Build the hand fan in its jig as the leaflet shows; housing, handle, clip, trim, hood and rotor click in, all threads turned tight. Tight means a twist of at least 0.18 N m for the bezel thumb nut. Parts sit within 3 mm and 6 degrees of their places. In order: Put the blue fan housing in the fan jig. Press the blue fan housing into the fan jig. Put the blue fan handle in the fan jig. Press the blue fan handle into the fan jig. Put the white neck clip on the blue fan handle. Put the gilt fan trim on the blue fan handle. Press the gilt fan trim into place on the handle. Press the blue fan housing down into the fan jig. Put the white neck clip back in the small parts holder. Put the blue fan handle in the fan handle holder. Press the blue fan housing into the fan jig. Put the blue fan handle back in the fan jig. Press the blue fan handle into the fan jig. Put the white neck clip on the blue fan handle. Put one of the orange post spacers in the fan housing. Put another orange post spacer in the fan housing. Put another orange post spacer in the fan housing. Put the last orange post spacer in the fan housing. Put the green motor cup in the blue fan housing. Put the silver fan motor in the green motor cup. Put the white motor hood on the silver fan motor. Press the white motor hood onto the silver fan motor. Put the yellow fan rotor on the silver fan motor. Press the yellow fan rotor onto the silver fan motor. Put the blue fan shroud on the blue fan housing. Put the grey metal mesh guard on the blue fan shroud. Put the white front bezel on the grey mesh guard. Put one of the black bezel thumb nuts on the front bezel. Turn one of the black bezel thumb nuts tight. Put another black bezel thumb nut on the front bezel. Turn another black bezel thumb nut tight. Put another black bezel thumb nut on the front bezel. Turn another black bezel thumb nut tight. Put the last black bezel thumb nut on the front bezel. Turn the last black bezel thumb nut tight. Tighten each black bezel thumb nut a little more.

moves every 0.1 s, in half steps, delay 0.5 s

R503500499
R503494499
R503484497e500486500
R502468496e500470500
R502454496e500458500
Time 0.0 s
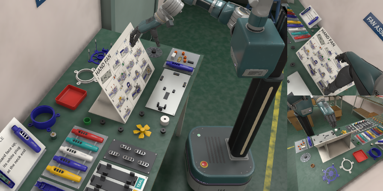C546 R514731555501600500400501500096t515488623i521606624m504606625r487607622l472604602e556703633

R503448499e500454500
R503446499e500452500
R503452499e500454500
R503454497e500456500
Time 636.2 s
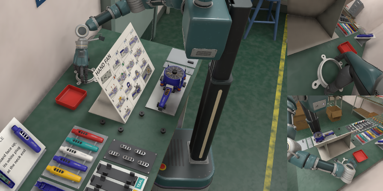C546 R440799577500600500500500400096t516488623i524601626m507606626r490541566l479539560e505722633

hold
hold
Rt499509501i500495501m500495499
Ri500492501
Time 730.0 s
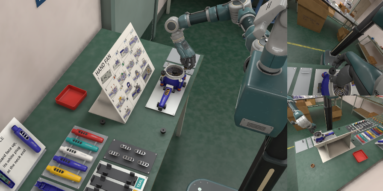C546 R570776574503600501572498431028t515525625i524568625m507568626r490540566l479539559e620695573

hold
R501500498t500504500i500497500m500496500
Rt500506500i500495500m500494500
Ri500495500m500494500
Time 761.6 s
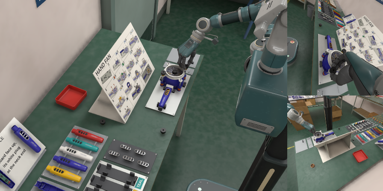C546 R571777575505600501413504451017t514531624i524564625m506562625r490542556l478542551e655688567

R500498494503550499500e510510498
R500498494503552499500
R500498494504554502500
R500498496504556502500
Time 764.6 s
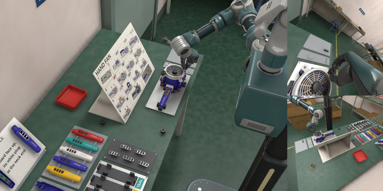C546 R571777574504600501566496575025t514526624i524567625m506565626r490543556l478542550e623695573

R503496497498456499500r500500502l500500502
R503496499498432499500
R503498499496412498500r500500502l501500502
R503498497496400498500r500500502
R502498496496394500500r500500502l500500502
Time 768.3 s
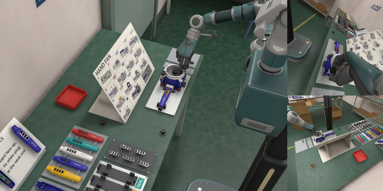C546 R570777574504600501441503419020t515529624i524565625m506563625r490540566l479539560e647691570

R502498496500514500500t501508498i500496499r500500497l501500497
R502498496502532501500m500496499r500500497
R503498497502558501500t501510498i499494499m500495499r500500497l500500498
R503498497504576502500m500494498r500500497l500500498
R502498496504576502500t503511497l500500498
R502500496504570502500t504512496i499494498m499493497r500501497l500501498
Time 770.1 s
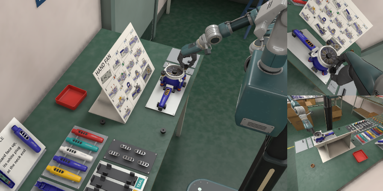C546 R571777574504600501403503523017t514531624i524564626m506562625r490542556l478541551e662684563

hold
hold
Rt506509498i499495499m499494498
Rt502503499i500499499m500498499
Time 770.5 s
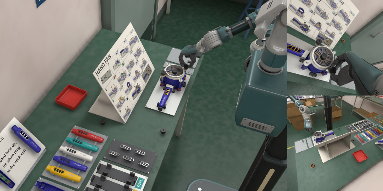C546 R571777574503600501419502559017t513531624i524563626m507563625r490543556l478542551e660686564

Rt500499500i500501500m500501500
Rt500499500i500501500m500502500
Rt500498500i500502500m500502500
Rt501498500i500503500m500502500
Rt501496500i500504500m500503500
Rt501497500m500503500r500498502l500499502
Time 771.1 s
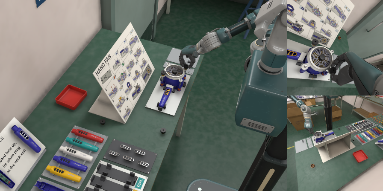C546 R571777574504600501425502566018t512530624i525564625m506563625r490543556l478542551e659687565

Rt501498500i499501500r500499504l500499503
Rt502500500r500497505l501498506
Rt502500500r500499506l500499504
Rr500500504
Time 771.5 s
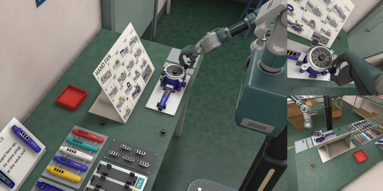C546 R571777574504600501425502566024t512528624i525566625m506566625r490543556l478542551e659687565

Rr500501503l500500502
R501502498r500500502
R501504498r500500502
Rl501500501
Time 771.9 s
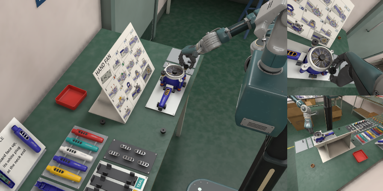C546 R571777574504600501425502566028t514525624i524568626m506568625r490540560l478540555e659687565

Rr500500501l501500501
hold
Rl500499501
hold
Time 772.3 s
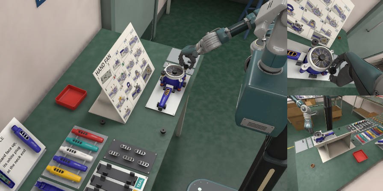C546 R571778574504600501425502566028t515526624i524568626m506568625r490541565l478540558e659687565

hold
Rt500502500i500496500m500496500
R500500496t500504500i500494500m500495500
Ri500494500m500495500
Rt500504501i500494500m500494500
Rt500501500i500498499m500499499
Rt501509498i499495498m500496498r500500499l500501499
Rt502517494i498491497m499492496r500500497l501500497
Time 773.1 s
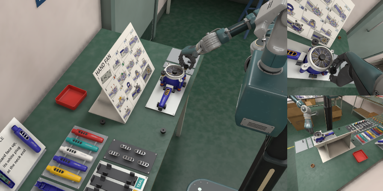C546 R571778574504600501425502566025t515526624i524566626m506566626r490541566l479539559e659687565

Rt502521493i498489497m499490496l501501497
Rt502519493i498489496r500500497
Rt503520493i498487496m500489496r500500497l501500498
Rl500500498
R501498498i498488496r500500497l500500498
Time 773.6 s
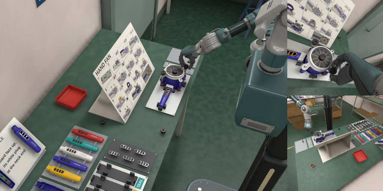C546 R571778574504600501425502566020t515529625i524563626m507563625r490541566l478539559e659687565

R501498498500504500500
R501498498502516501500r500501497l500501498
R502498496503530499500
R502498496503544499500
R501498498502556501500r499501498l500501498
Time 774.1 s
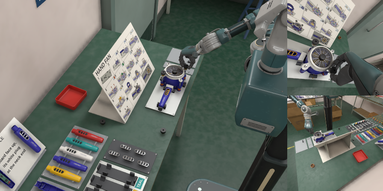C546 R571778574504600501425502566017t514530624i524562626m506562625r490540561l479540555e659687565

R501498498502560501500
R502498496502560501500
R503498497503560499500
R503498497503560499500t505517495i498491498m499490496r500501499
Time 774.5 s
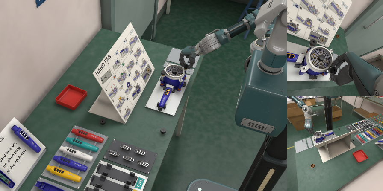C546 R571778574504600501433502574017t514530624i524562625m507563626r490541558l479541553e657688566

R503498497503562499500t505519494i498490497m499488495e442512515
R503498497504562502500t505520493
R502498496504560502500t506520493r500501500
R503498497503558499500t508520493m499487494
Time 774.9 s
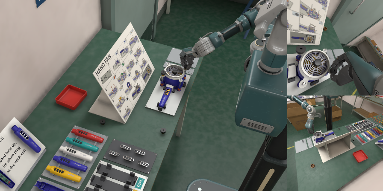C546 R570778574503600501467500595017t513530624i524561625m507563626r490542556l478542551e648691569

R503498497501550498500
R503498497500538500500t511519494
R504498495500520500500
hold
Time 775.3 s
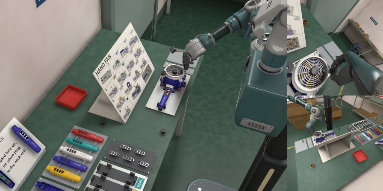C546 R570778574503600501510498599017t511531624i524561625m507564626r490543556l478542551e637694572

hold
Rt508514496i498493497m499491496
Rt502504499i499498499m500497499
Rt500499500i500501500m500501500
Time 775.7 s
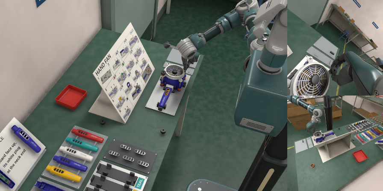C546 R570778574504600501543497590015t510532623i525560625m506564626r490543556l478542551e629697573

R503498497t500498500i500501500m500501500
Rt500498500i499502500m500502500
R503498497500500500500t500498500i499502500m500502500
Rt501496500i499505500m500504500r500499502l500499501
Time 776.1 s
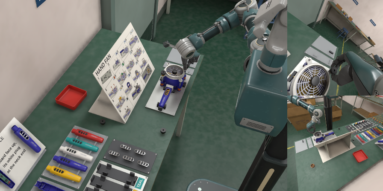C546 R570778574504600501546497589016t511531623i525561625m506563626r490543556l478542551e628697573

R499500497t503496501i499505500r500498504l500499503
Rt504498501i499504500r500497505l501498506
Ri499501500r500499506
R501498498m500500499l500499502
Rt502500500r500501503l500500502
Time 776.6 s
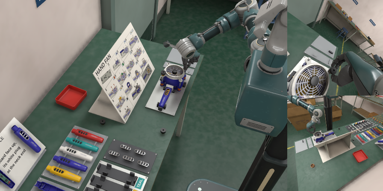C546 R571778574504600501546497589022t510529623i525565626m506566626r490543556l478542551e628697573

Rt502500500r500500502
Rr500500502
Rt502499501l500500502
R499492497t502495501i500503500m500503501r500499501
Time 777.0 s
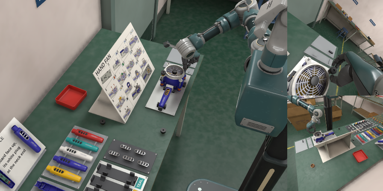C546 R571778574504600501546497589029t513525624i524569626m506569626r490540561l479539556e628697573

R492468492500498500500t503494500m500504500
R481444483502492501500t503493500i500503500m500503500
R461438464503480499500t500497500l501500500
R441446449505468498500t499500500
R429460442505462498500e435500499
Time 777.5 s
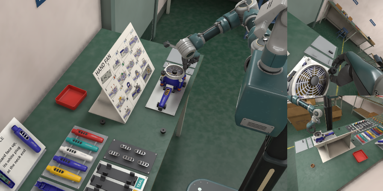C546 R571778574504600501546497589028t514526624i524569626m506569625r490541565l478539559e628697573

R425470440505462498500t499501500e432500497
R426474439503460497500t499501500e429498494
R429476437503460497500e430500490
R428476439505462498500e427498487
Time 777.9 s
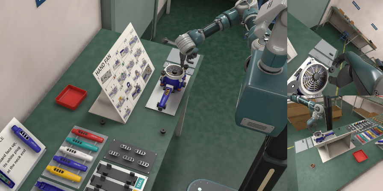C546 R565768569504600503537496593038t516520625i524572626m506572625r490540566l479539559e627695573

R428476439505462498500e430494486
R427476441504462495500
R428476439504462495500
R426476439504462495500
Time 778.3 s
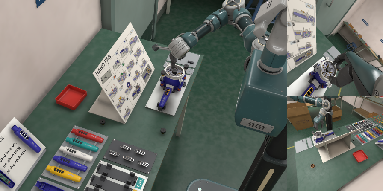C546 R549762558505600507509493599036t515521625i524572626m506572625r490540566l479539559e612695573

R426476439504462495500
R428474439504460495500e440480473
R428474439505460493500
R428474439505462493500
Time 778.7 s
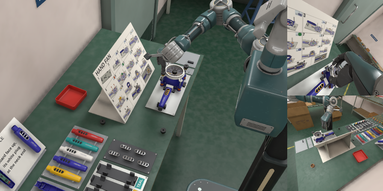C546 R533757546505599512482490598036t515521625i524572626m506572625r490540566l479539559e597695570

R428476439503462493500
R427476441503462493500
R427476441503462493500e451480462
R428476439503462493500e452480460
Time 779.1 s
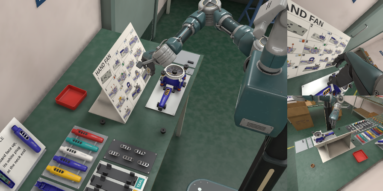C546 R518752534505599516455488588036t515521625i524572626m506572625r490540566l479539559e583692564

R428474439503462493500e456480460
R428476439503462493500e457486458
R428476439504462491500e457486454
R426474439504462491500e456482449
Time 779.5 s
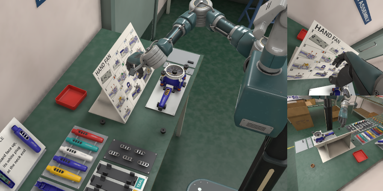C546 R502747523507598520432489573036t515521625i524572626m506572625r490540566l479539559e571689557

R428484439504464491500
R431506443504464491500
R439536448503468493500
R462574467502478494500
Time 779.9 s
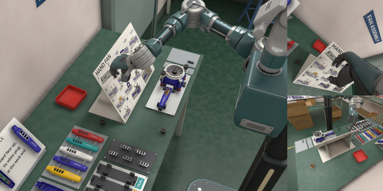C546 R486742511507597524414493551036t515521625i524572626m506572625r490540566l479539559e561685549

R483600484e486552477
R498616495500498500500e492556484
R502616496
R503616497
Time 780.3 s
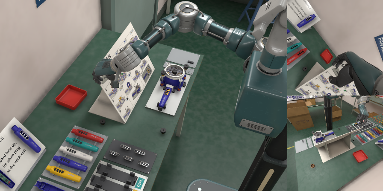C546 R471741499507595529404499527036t515521625i524572626m506572625r490540566l479539559e552683538

R503604499
R503588499
R503568497e501536483
R502542496
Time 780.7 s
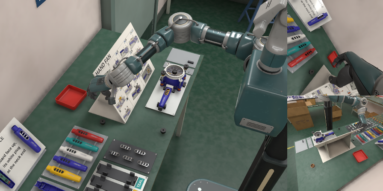C546 R467762496507595530402501521036t515521625i524572626m506572625r490540566l479539559e548692532

R501526498
hold
hold
hold
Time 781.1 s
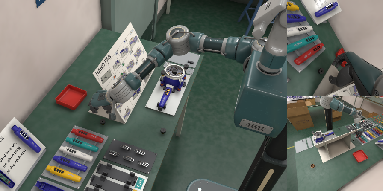C546 R467782496507595530402501521036t515521625i524572626m506572625r490540566l479539559e548705528

hold
hold
R503522497
R503546497
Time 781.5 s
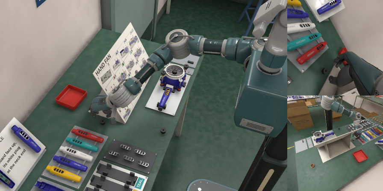C546 R467787496507595530402501521036t515521625i524572626m506572625r490540566l479539559e548708526

R503552497
R501540498
R501528498
R502518496
R501508498
hold
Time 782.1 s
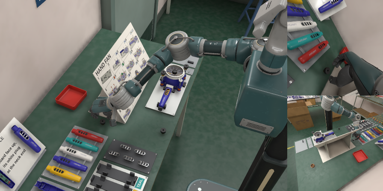C546 R468792496507595530402501521036t515521625i524572626m506572625r490540566l479539559e548711525

R503500499
hold
hold
hold
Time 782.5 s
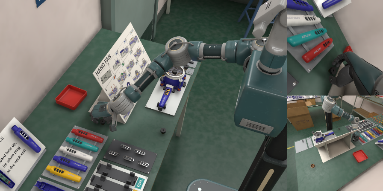C546 R468798496507595530402501521036t515521625i524572626m506572625r490540566l479539559e548715523

Rt500503500i500496500m500498500
Rt500506500i500494500m500495500
Ri500494500
Rt500505500i500494500m500495500
Rt500505500i500494500m500495500
Rt500505500i500494500m500495500
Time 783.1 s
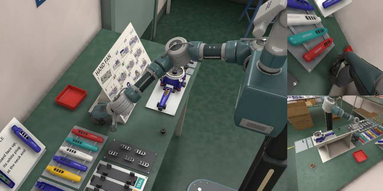C546 R468799496507595530402501521036t515521625i524572626m506572625r490540566l479539559e549716523

Rt500500499i500499499m500495500
Rt500499499m500495500
Rt501505499i499495499m500499500
Rt501513498i499493499m500499499r500500499l500500499
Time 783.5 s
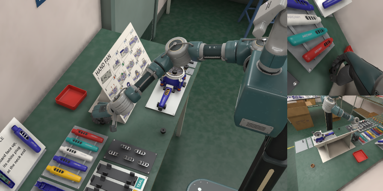C546 R468799496507595530402501521023t515528625i524565626m506566625r490540566l479539559e549716523

Rt501515497i499492499m500498498r500500497l500500497
Rm500497498
R501496498t502512497m500496498r500500497l501500497
R501480498i498491497r500500497l501501498e495484502
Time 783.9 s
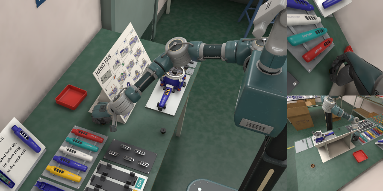C546 R468799496507595530402501521021t515527624i524563625m506561626r490540566l479539559e549716523

R501460498l501501498
R501432498r500500497l500500498
R501410498t503513496l500500498
R501392498m499496498r500501497l500500498e496438524
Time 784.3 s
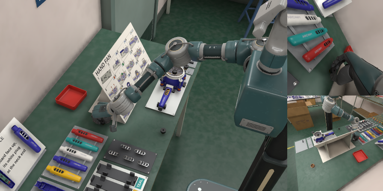C546 R468799496507595530402501521018t514530625i524562626m506563625r490540563l479539557e549716523

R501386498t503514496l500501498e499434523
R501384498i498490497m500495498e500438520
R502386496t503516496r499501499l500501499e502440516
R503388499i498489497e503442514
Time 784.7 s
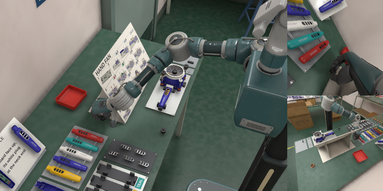C546 R468789496507595530402500521018t514529625i524562626m507562625r490540560l479540554e548711525

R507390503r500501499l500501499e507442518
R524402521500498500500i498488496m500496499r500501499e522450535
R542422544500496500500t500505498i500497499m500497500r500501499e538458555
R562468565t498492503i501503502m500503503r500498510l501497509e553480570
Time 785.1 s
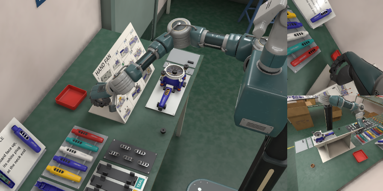C546 R468766496506595530402500520018t514530624i524562626m506562624r490541557l479541552e548698531

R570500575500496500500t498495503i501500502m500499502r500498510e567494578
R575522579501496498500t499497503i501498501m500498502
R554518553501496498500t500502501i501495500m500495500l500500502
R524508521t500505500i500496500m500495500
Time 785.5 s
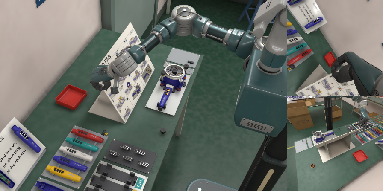C546 R470744499506595530402500520000t517543621i522553624m506557623r490542556l478542551e551686536

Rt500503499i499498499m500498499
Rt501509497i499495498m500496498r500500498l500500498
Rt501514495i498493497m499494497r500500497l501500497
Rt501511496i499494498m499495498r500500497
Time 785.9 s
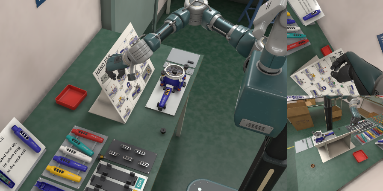C546 R485744515505595530401500517001t515538624i524553626m506556626r490540566l479539560e564683551

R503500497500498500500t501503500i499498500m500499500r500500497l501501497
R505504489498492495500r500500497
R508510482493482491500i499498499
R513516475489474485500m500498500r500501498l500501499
